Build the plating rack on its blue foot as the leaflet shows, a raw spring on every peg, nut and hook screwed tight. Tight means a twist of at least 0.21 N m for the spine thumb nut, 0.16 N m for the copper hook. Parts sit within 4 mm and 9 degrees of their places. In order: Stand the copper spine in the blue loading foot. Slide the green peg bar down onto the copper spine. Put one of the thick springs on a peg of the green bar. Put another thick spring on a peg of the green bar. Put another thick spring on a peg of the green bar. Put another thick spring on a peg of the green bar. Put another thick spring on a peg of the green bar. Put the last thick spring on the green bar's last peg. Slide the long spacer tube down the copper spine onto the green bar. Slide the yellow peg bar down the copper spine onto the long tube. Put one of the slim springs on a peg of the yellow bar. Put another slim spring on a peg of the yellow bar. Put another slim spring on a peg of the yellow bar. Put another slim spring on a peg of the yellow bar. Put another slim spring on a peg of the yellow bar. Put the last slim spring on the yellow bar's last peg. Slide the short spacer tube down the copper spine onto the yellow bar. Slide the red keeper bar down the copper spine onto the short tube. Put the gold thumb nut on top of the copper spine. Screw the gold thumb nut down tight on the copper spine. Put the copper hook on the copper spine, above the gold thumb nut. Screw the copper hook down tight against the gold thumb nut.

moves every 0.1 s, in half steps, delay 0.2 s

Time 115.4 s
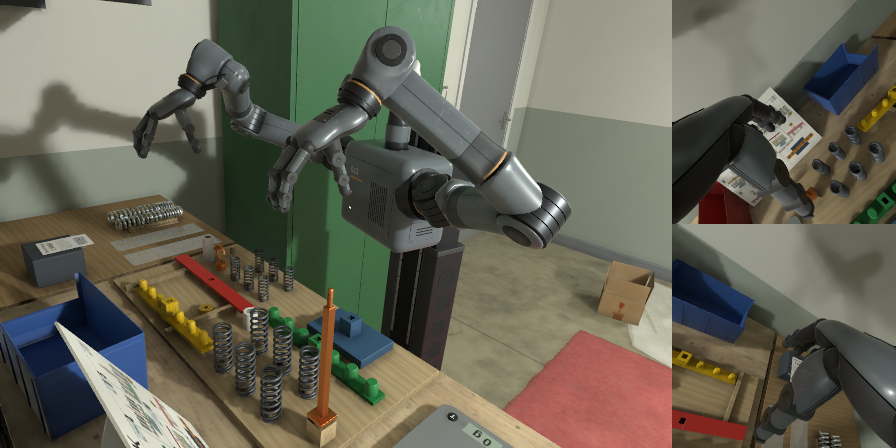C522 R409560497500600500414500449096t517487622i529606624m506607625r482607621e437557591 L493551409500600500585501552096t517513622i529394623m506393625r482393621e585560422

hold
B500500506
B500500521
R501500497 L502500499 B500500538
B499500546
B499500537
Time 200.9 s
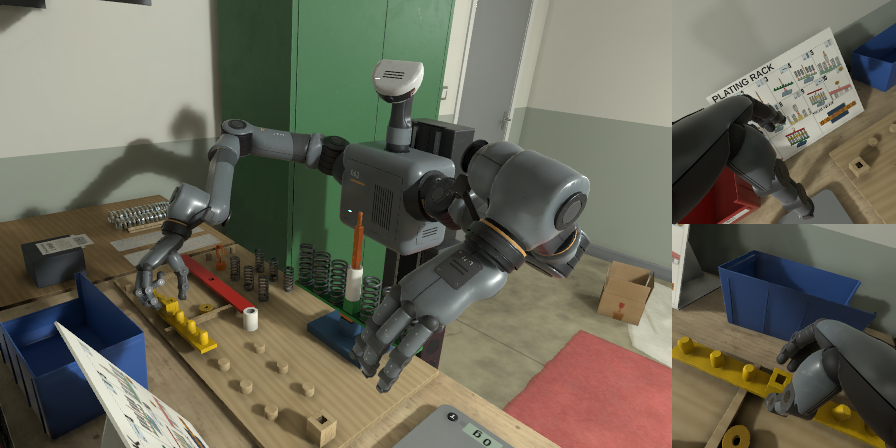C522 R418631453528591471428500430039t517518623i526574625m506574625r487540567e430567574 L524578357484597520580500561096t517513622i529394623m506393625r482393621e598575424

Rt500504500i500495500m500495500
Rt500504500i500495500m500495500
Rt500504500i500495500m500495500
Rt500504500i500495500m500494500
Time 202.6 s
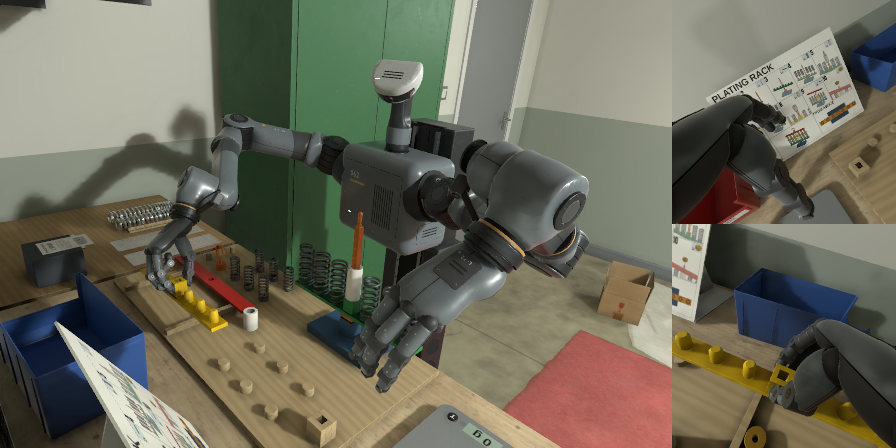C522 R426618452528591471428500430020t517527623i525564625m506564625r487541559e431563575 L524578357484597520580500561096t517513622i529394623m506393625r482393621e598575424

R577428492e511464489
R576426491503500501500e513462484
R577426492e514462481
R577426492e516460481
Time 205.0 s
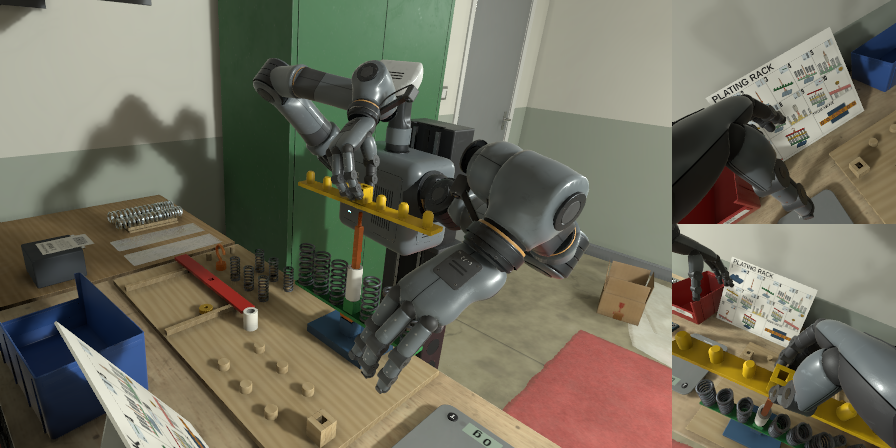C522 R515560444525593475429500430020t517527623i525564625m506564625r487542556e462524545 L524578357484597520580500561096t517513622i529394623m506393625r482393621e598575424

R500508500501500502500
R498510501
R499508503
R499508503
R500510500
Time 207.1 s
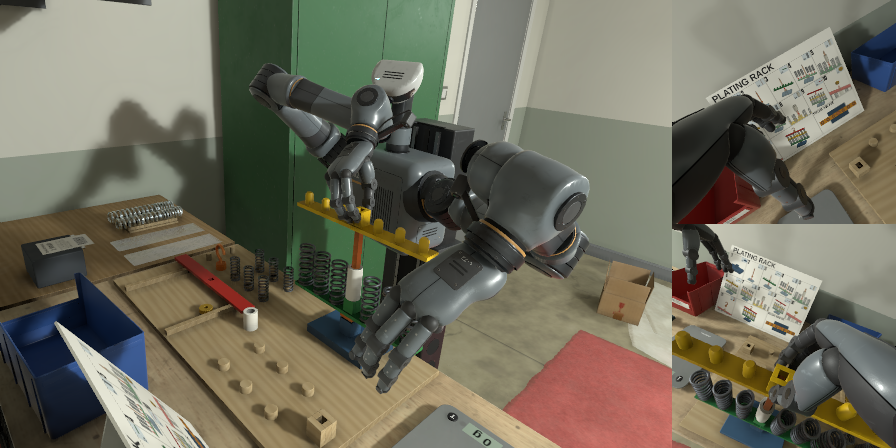C522 R515572444524594475429500430020t517527623i525564625m506564625r487542556e460527543 L524578357484597520580500561096t517513622i529394623m506393625r482393621e598575424

hold
R500518500499500503500e500498500
R498542501e498504494
R498558501e493512492
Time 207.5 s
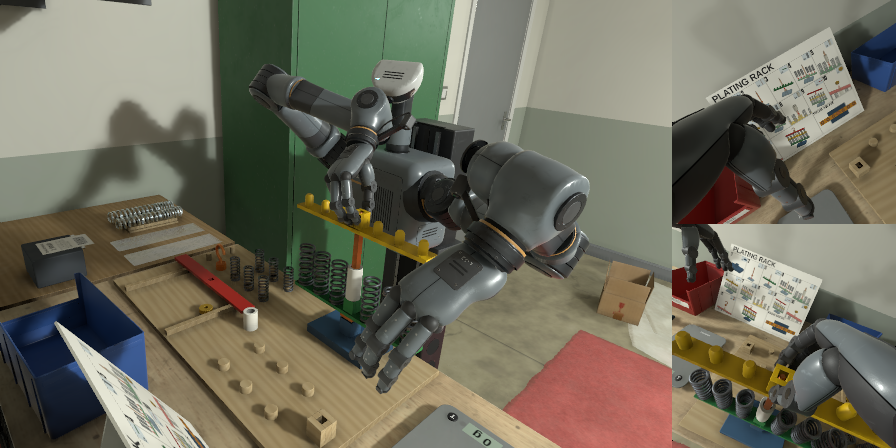C522 R515573444524594475429500430020t517527623i525564625m506564625r487542556e460527543 L524578357484597520580500561096t517513622i529394623m506393625r482393621e598575424

R498560501e492516490
R499552503
R499540503
R501530502
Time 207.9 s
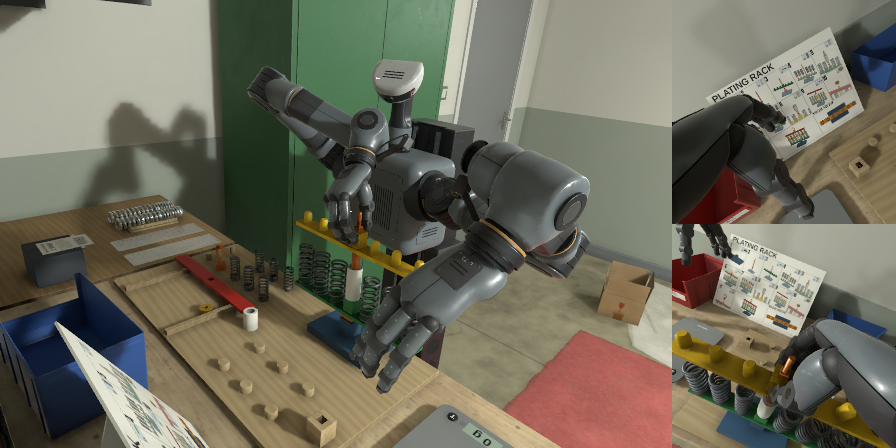C522 R515584444523594475429499430020t517527623i525564625m506564625r487542556e459529541 L524578357484597520580500561096t517513622i529394623m506393625r482393621e598575424

R500522500
hold
hold
R499498503
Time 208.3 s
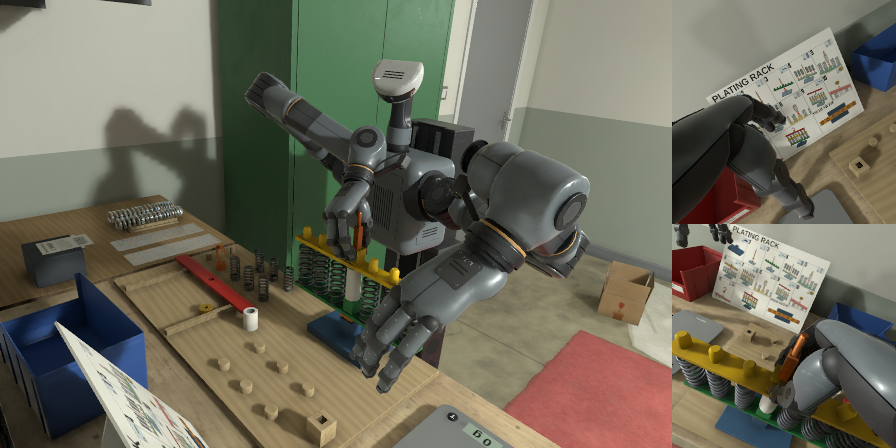C522 R515592444523594475429499430020t517527623i525564625m506564625r487542556e458532539 L524578357484597520580500561096t517513622i529394623m506393625r482393621e598575424

hold
hold
Rt504526492i499486495m500486494r500501500
R500498500t502511497i500494498m500494497
Rt500499500i500501500m500501500r500499500
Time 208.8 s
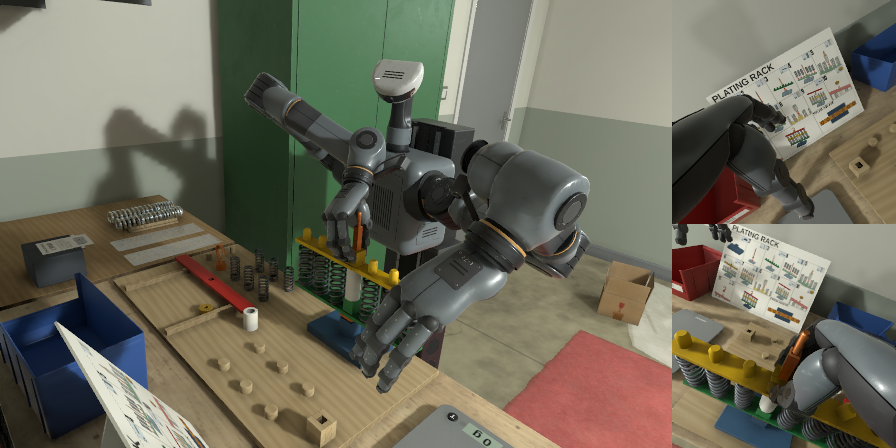C522 R515592444523594475429499430020t517527623i525564625m506564625r487542556e458532539 L524578357484597520580500561096t517513622i529394623m506393625r482393621e598575424

R501500502r500499500
Rt500499500i500502500m500502500
R499494503t500499500i500502500m500502500
R488472513t500496500i500505500m500505500r500500501
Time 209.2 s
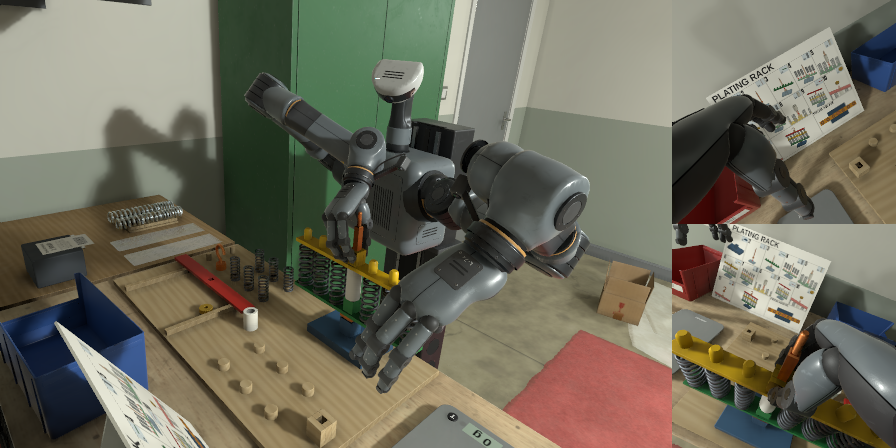C522 R515592444523594474429499430025t517525623i525566625m506566625r487542556e458532539 L524578357484597520580500561096t517513622i529394623m506393625r482393621e598575424

R476452525498498501500t500491500i501510500m500510500r500499505
R455456544500490500500t500489500i501512500m500512500r500498506e465490568
R433472558501482502500t500493500r500498506e450502589
R421486565502476504500r500500505e444518601
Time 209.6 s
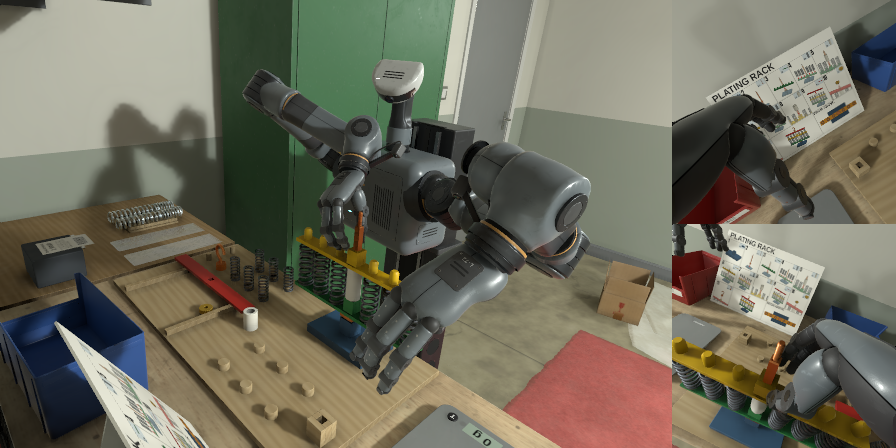C522 R512587446523594474429498430034t517521623i526571625m506571625r487541558e456531544 L524578357484597520580500561096t517513622i529394623m506393625r482393621e598575424

R417496566504472505500i500501500r500500504e448528605
R416502564504472505500e458534610
R418506564502472506500e471536609
R422516562502470506500e480536605
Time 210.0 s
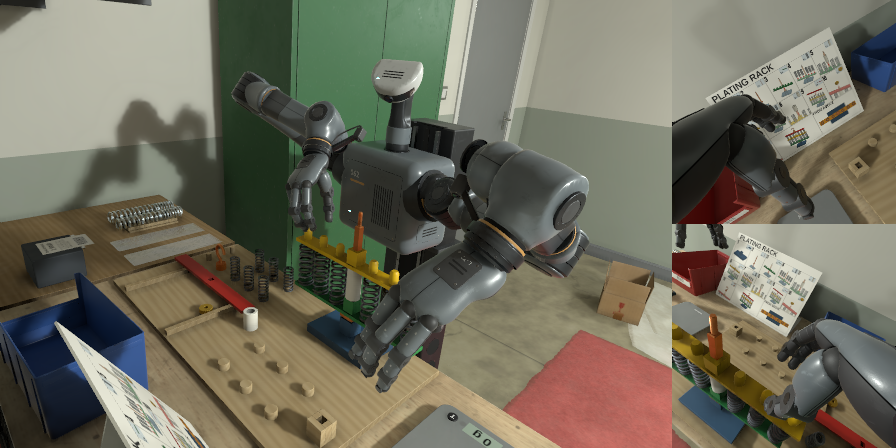C522 R493583462525595480444497417049t517514623i527580625m506580625r487540566e444534565 L524578357484597520580500561096t517513622i529394623m506393625r482393621e598575424

R423526561503470503500
R425540559504470505500
R429550555502472506500
R434560551502472506500
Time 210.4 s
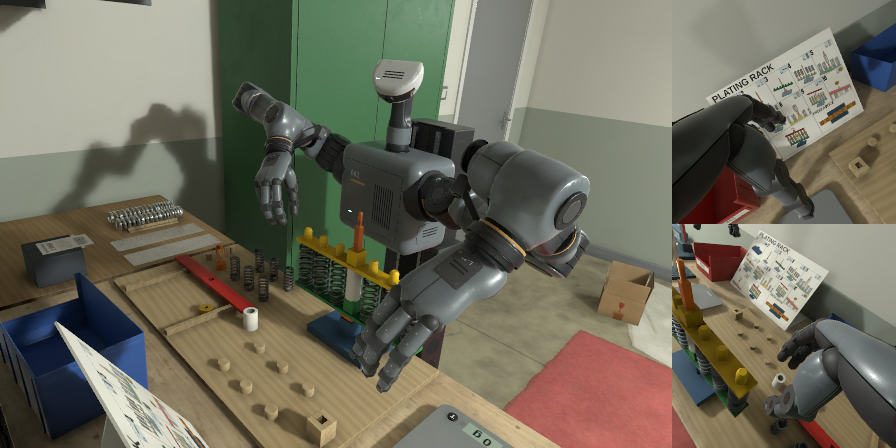C522 R476587475526596487464497407049t517514623i527580625m506580625r487540566e439542589 L524578357484597520580500561096t517513622i529394623m506393625r482393621e598575424

R438566549504472505500
R437570547504472505500
R439570546502472506500
R440570548502472506500
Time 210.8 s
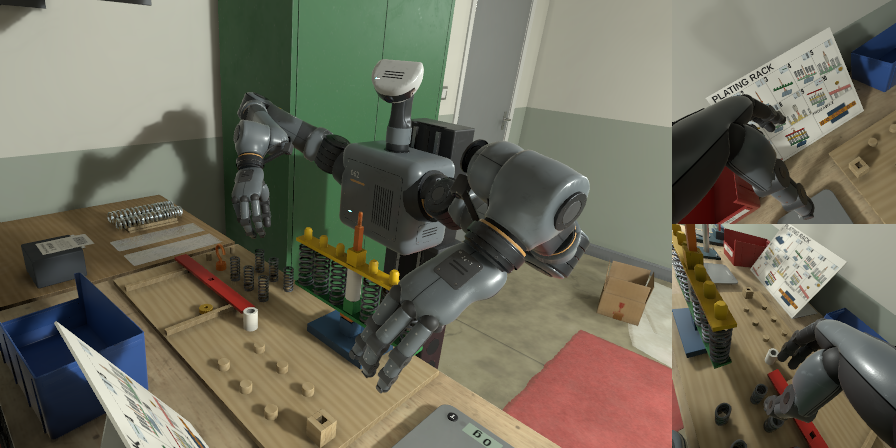C522 R461601487524597494485498401049t517514623i527580625m506580625r487540566e439551603 L524578357484597520580500561096t517513622i529394623m506393625r482393621e598575424

R439568546502472506500e504518520
R447560541502474506500e502512510
R458548534502480504500
R476526521503488501500
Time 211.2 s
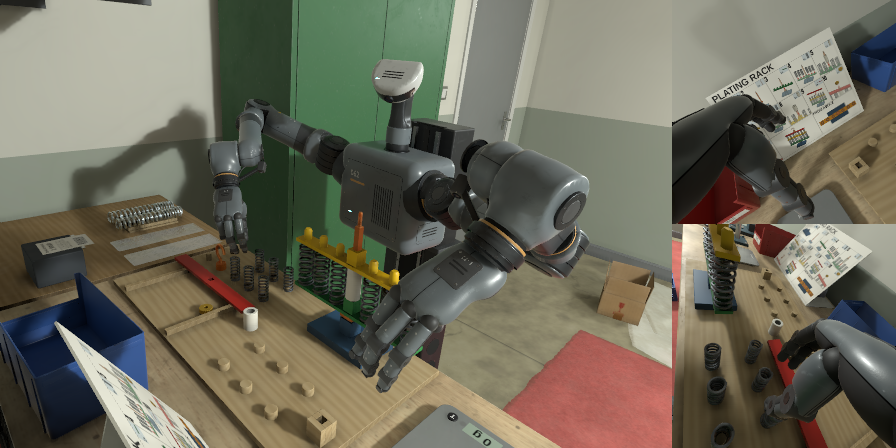C522 R448616497522598500506499400049t517514623i527580625m506580625r487540566e440556610 L524578357484597520580500561096t517513622i529394623m506393625r482393621e598575424

hold
R502500499
L502500499
hold
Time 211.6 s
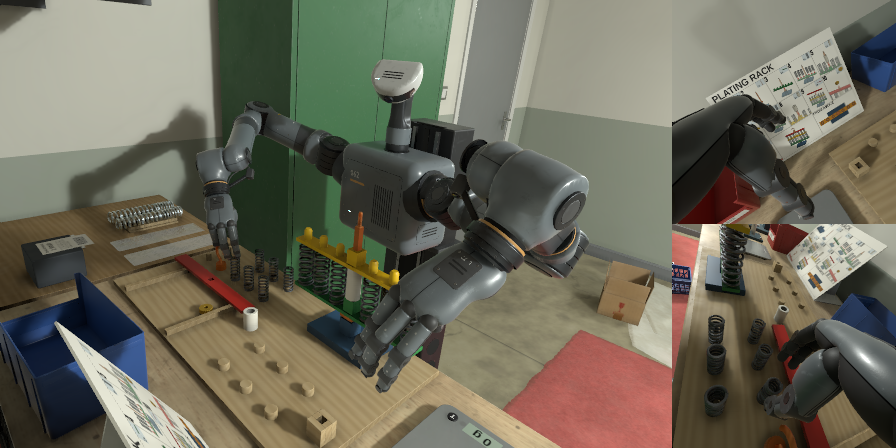C522 R443621501521598502513500401049t517514623i527580625m506580625r487540566e440558611 L524578357484597520580500561096t517513622i529394623m506393625r482393621e598575424

hold
R498518501t500506500i500495500m500494500
R498536501501500502500
R500542500i500495500m500494500
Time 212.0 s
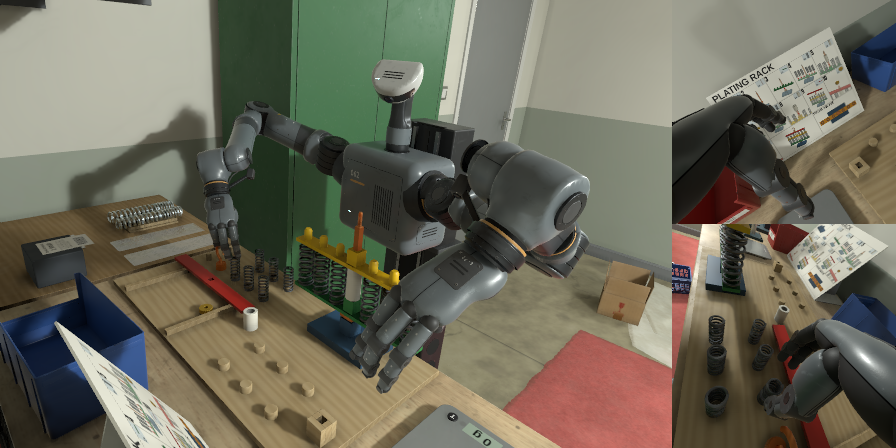C522 R443621501521598502513500401049t517514623i527579625m506580625r487540566e440558610 L524578357484597520580500561096t517513622i529394623m506393625r482393621e598575424

R500536500t500504500i499495500m500494500
R500522500t500503500i499494500m500494500
R500506500t500503500i499494500m500494500
Rt500504500i499494500m500494500
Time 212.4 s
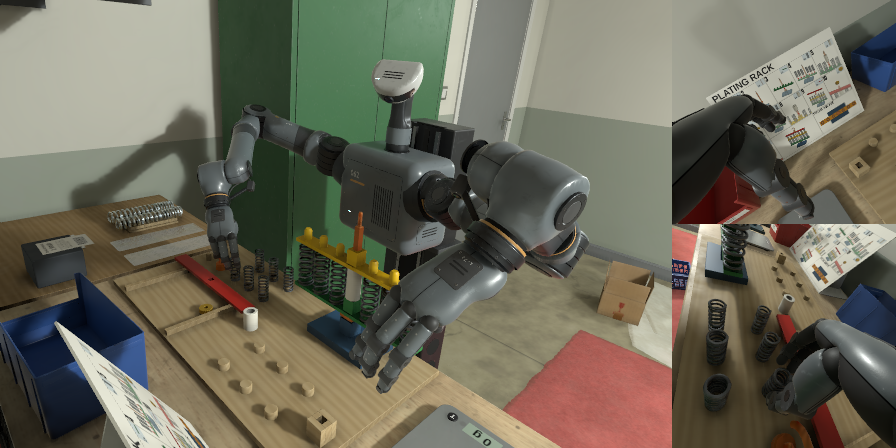C522 R443630501520598503514500401035t517520623i526573625m506571625r487540566e439560609 L524578357484597520580500561096t517513622i529394623m506393625r482393621e598575424

Rt500504500i499494500m500494500
Rt500504500i499494500m500494500
Rt500504500i499494500m500494500
Rt500502500i499494499m500494499
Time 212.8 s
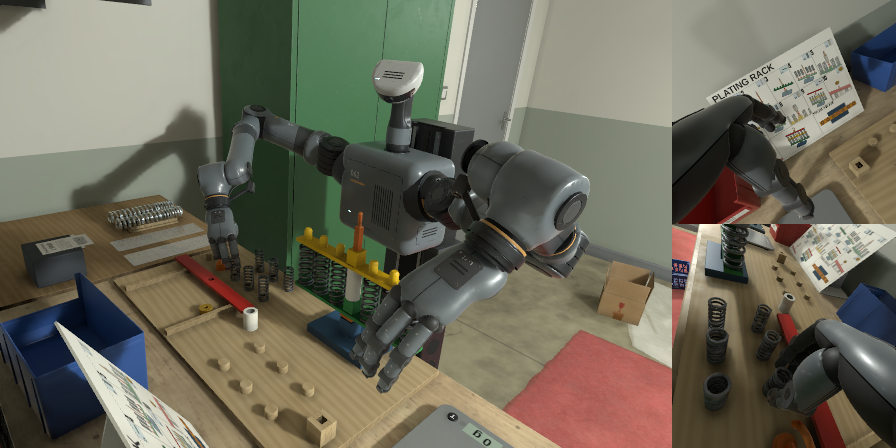C522 R443630501520598503513500401024t517524624i525565625m506564625r487540566e439561609 L524578357484597520580500561096t517513622i529394623m506393625r482393621e598575424

Rt500504499i500498499m500498498
Rt501511497i500496498m500496497r500501498
Rt501517496i500494498m500495497r500500497
R500498500t501516496i499493498m500493497
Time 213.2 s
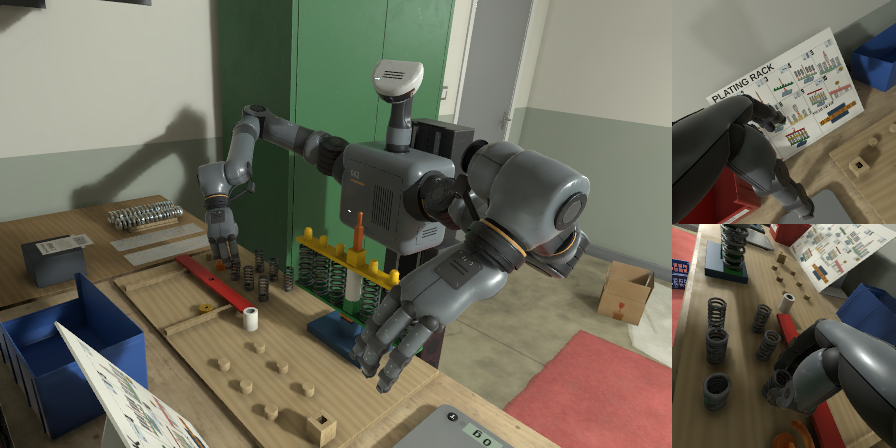C522 R443630501520598503513500401020t517524624i525562625m506561625r487540566e439561609 L524578357484597520580500561096t517513622i529394623m506393625r482393621e598575424

R500488500t501516496i499491498m500492497r500500497
R502474499r500500497
R507452495
R513432490r500500497
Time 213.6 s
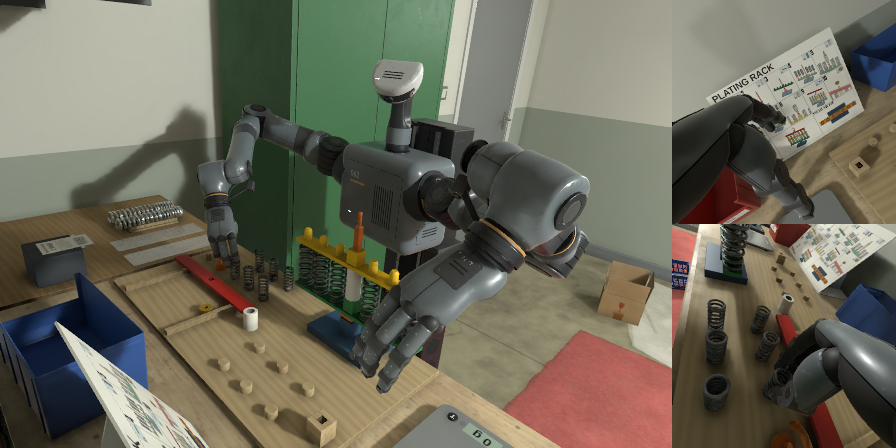C522 R443629501520598503513500401018t517527623i525562625m506561624r487540563e439560609 L524578357484597520580500561096t517513622i529394623m506393625r482393621e598575424

R532422478
R551418466e498472479
R560420461t502516496r500501498e497468471
R560420461
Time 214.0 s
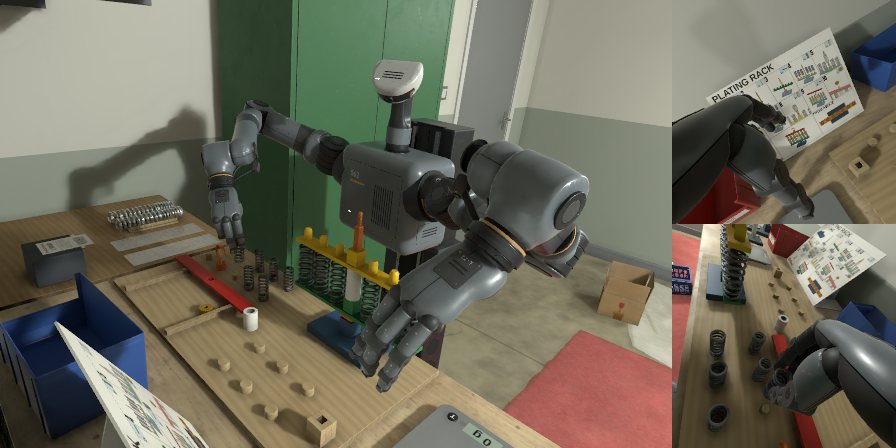C522 R448614497520598503513500401018t516527623i525562625m506561625r487540559e440557609 L524578357484597520580500561096t517513622i529394623m506393625r482393621e598575424

R560420461
R558420461r500501499
R558420461
R559420459e499464451
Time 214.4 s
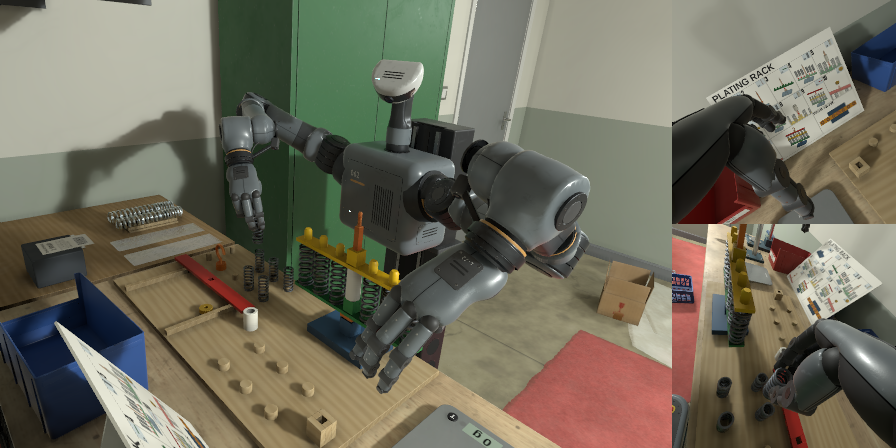C522 R461596489519598503513501401018t516527623i525562625m506561625r487541558e439551602 L524578357484597520580500561096t517513622i529394623m506393625r482393621e598575424

R561422458e504460446
R564428457e507462443
R574448453e508466434
R577470449e509470432
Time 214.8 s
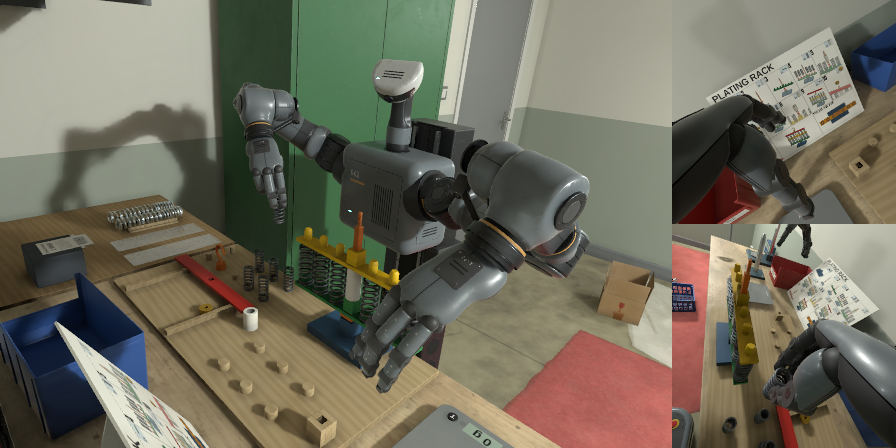C522 R475579480520598503513501401018t516527623i525562625m506561625r487542557e439543591 L524578357484597520580500561096t517513622i529394623m506393625r482393621e598575424

R559498459e509482447
R539518473
R518516491
hold
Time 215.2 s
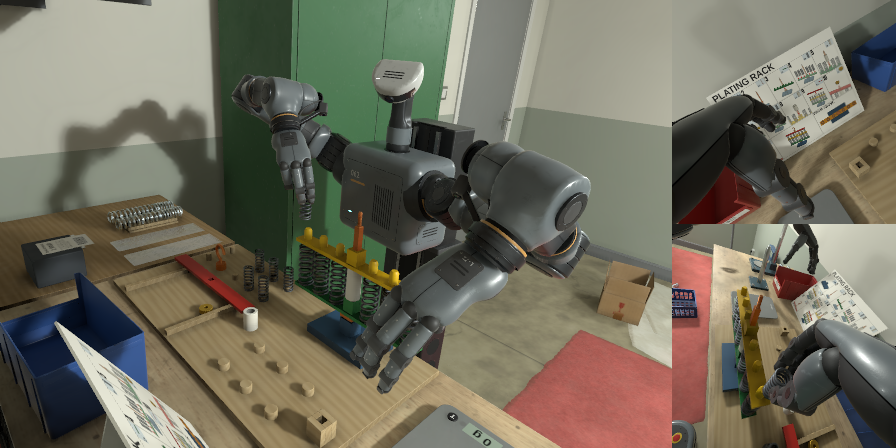C522 R489574470519598504513501401018t516527623i525562625m506561625r487542557e441537577 L524578357484597520580500561096t517513622i529394623m506393625r482393621e598575424

hold
R498502501
hold
R497510499501500497500
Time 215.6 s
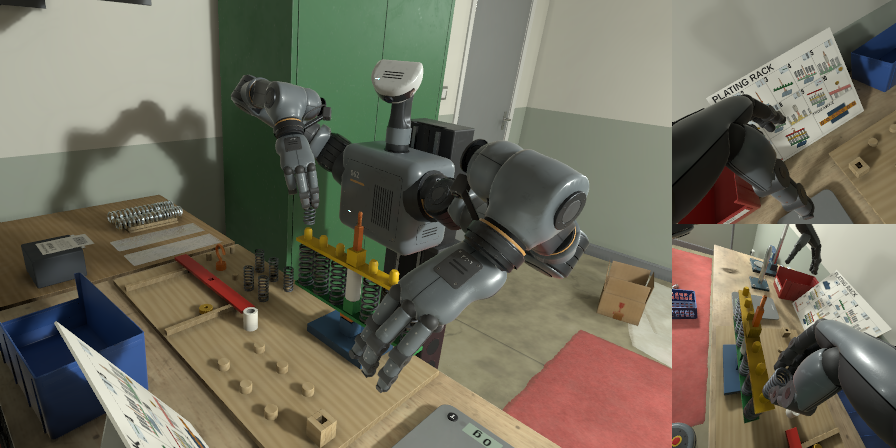C522 R491576470520598503513500401018t516527623i525562625m506561625r487542557e441537576 L524577357484597520580500561096t517513622i529394623m506393625r482393621e598575424

R496518500502500495500
R496524500
R498528501
R500530500
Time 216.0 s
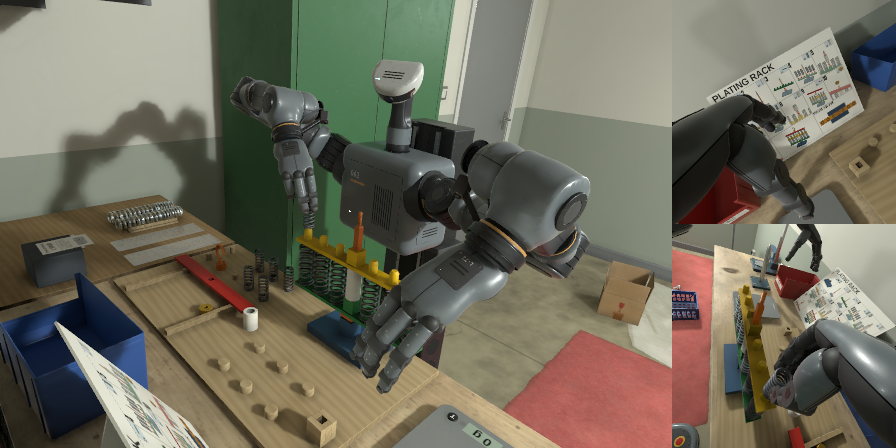C522 R490579469522597504513501401018t516527623i525562625m506561625r487542557e441538576 L524578357484597520580500561096t517513622i529394623m506393625r482393621e598575424

R500528500
R500518500
R501506502
hold
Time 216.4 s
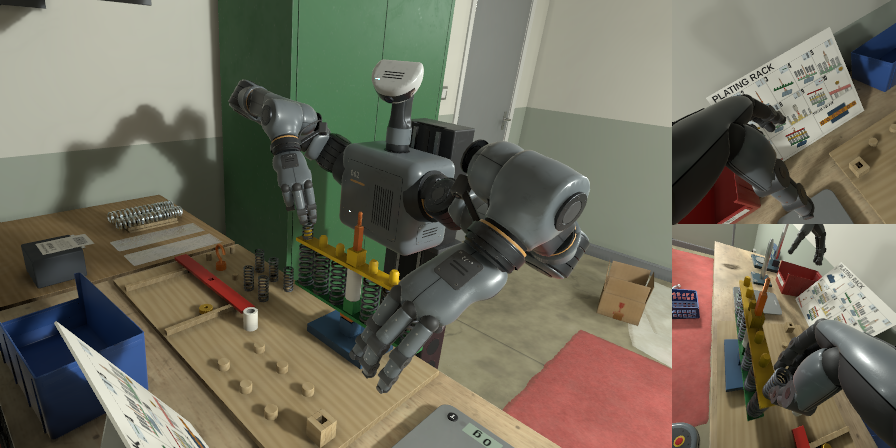C522 R490585469522597504513501401018t516527623i525562625m506561625r487542557e439540575 L524578357484597520580500561096t517513622i529394623m506393625r482393621e598575424

hold
Rt503514497i499492497m500494498r500501499
R500498500t501506499i500497499m500498499r500501500
Rt500499500i500501500m500501500r500499500
R500500500i500501500r500499501
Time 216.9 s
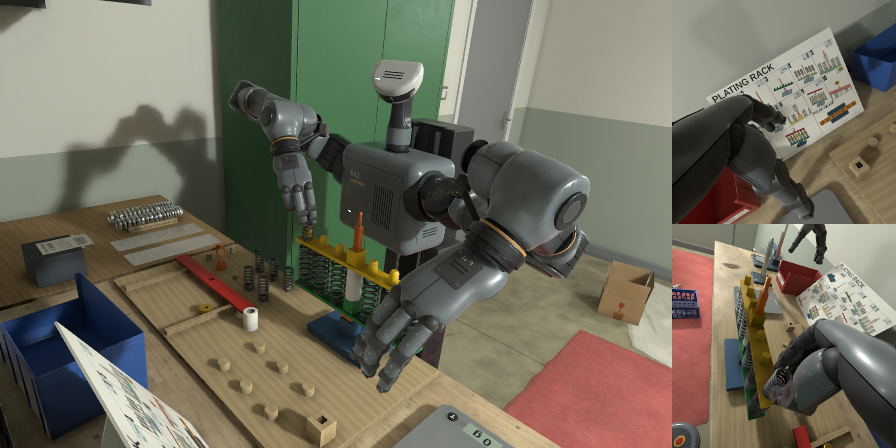C522 R490585470522597504513501401018t517526623i525562625m506561625r486542557e439540575 L524578357484597520580500561096t517513622i529394623m506393625r482393621e598575424

Rt499498500i500502500m500502500
R496498500t500498500i500502500m500502500
R475490497t500496500i500505500m500505500
R451488496500496500500t500491500i501512500m500512500r500499504e497506508
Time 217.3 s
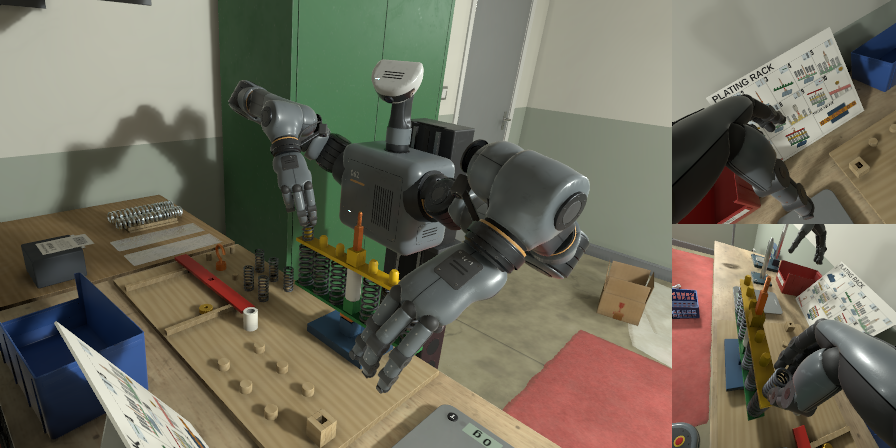C522 R490585469522597504513501401022t517524624i525564625m506563625r487542557e439540575 L524578357484597520580500561096t517513622i529394623m506393625r482393621e598575424

R440504507498488505500t500488500i501514500m500515500r500498506
R443526519495478509500t500492500r500498506
R455554523496474510500t500498500r500500505
R468574522496472512500r500500504
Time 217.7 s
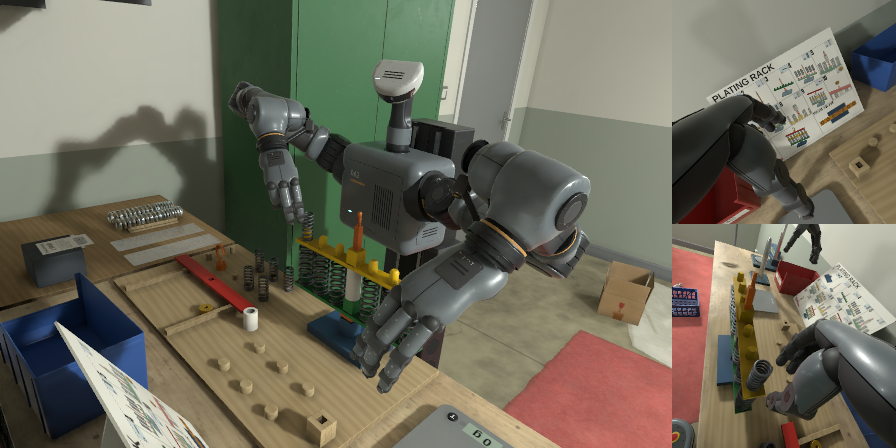C522 R481584469520598504517500402041t517516624i526574625m506574625r487541561e438542578 L524578357484597520580500561096t517513622i529394623m506393625r482393621e598575424

R475584519495470513500t500501500e487536510
R476584516495470513500e488534507
R474584517495470513500e488536507
R474582517496472510500e488540507
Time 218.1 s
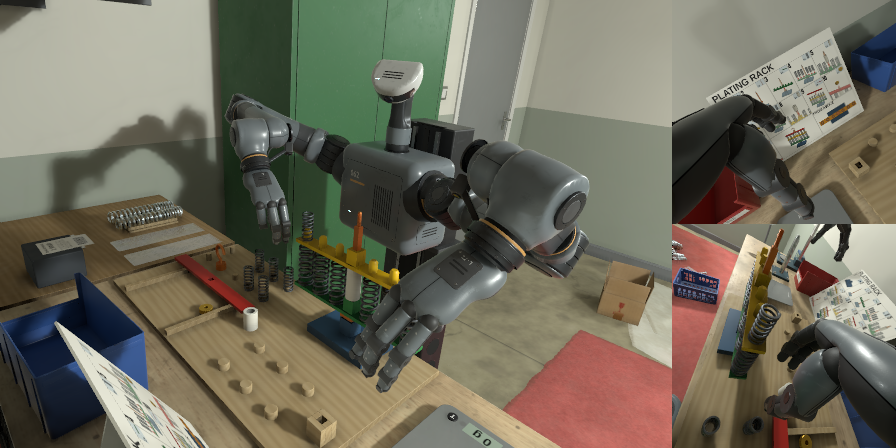C522 R472599474511599503538499408049t517514624i526579625m506579625r487540566e435551581 L524578357484597520580500561096t517513622i529394623m506393625r482393621e598575424

R476574516496474510500e491534504
R481558512497480508500e494524502
R490532506498488505500
R499510503
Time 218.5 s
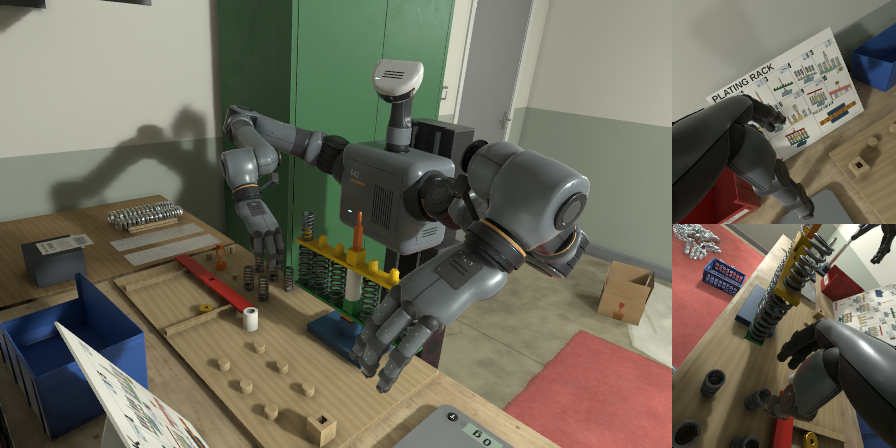C522 R467617477502600501557500418049t517514624i526579625m506579625r487540567e432559583 L524578357484597520580500561096t517513622i529394623m506393625r482393621e598575424

hold
hold
R500518500500502500500t500503500i500496500m500497500
R498538501t500505500i499494500m500494500
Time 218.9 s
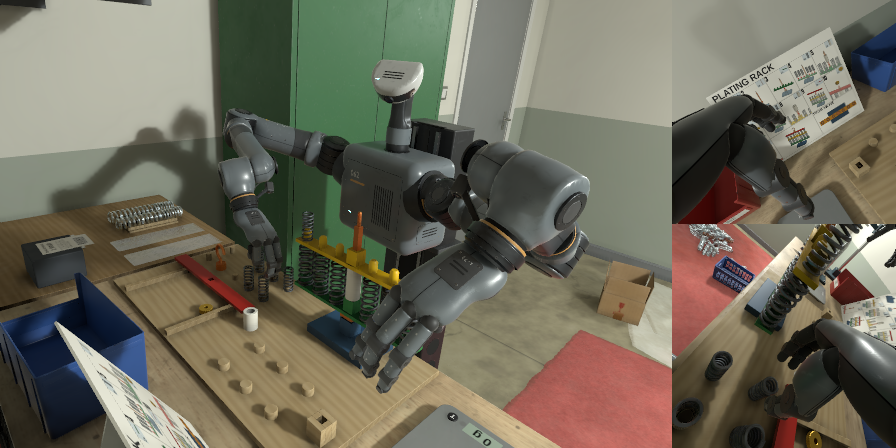C522 R465621478500600500562500421049t517514624i526579625m506579625r487540567e432560583 L524578357484597520580500561096t517513622i529394623m506393625r482393621e597575424

R501544502t500505500
R501538502t500505500i499493500m500494500
R501522502t500504500i499493500m500494500
R501508502t500504500i499493500m500494500
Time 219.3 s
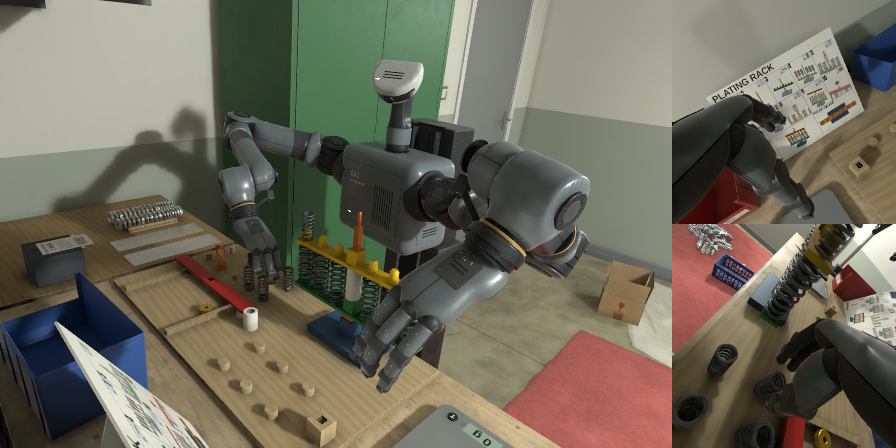C522 R465627478500600500561500421040t517518624i526574625m506575625r487540567e431563582 L524578357484597520580500561096t517513622i529394623m506393625r482393621e598575424

Rt500504500i499493500m500494500
Rt500505500i499493500m500494500
Rt500505500i499492500m500494500
Rt500505500i499492499m500494500
